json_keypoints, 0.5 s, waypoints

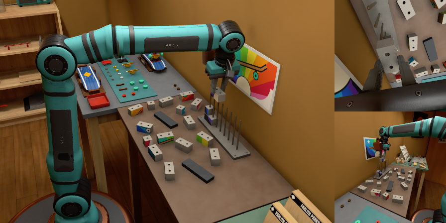R 614 -186 188, 5 21 -98, -98 22 0, 29. Camera -141 -1042 801, 45 72 -53, 85 -53 0
{"arm": {"points": [608.8, -210.8, 305.4, 638.4, -191.1, 188.2, 590.4, -180.4, 188.2]}}

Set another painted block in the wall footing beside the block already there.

{"arm": {"points": [618.3, -219.3, 249.6, 632.9, -196.1, 132.4, 613.2, -192.6, 132.3]}}
